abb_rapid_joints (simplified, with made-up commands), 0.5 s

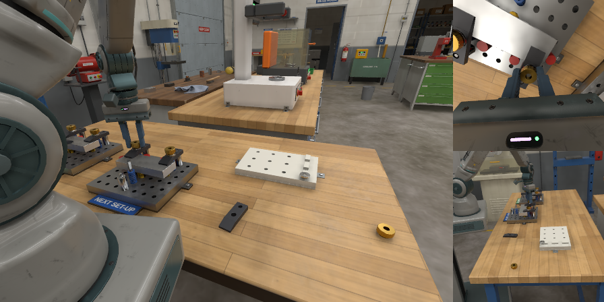R joints 20 35 43 121 -39 39 -147, 471 108 92, 1 0 -100, -29 96 -1, 26. Torso joints 542. Base. Camera -71 -238 342, 89 13 -44, 13 -99 -3
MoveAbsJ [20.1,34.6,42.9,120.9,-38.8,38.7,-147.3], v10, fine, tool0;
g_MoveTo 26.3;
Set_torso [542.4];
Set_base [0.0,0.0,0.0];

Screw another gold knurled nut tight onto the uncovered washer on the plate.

MoveAbsJ [8.0,30.2,27.6,120.7,-24.8,34.7,-96.1], v150, fine, tool0;
g_MoveTo 0.2;
Set_base [0.1,0.0,0.0];
